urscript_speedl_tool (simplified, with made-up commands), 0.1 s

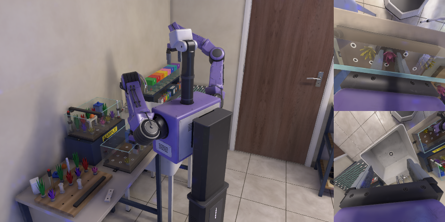R 48 391 1681, 0 100 0, -72 0 -70, 94. L -201 886 1357, 0 100 0, -40 0 -92, 34. Base. Camera 929, 0 41 91, 100 1 0

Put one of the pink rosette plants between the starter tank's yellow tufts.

right: speedl(in_tool([0.000, 0.000, 0.000, 0.00, 0.00, 0.00]), a=5)
right: rq_move(0)
left: speedl(in_tool([0.000, 0.000, 0.000, 0.00, 0.00, 0.00]), a=5)
left: rq_move(174)
set_base([0.000, 0.000, 0.00])
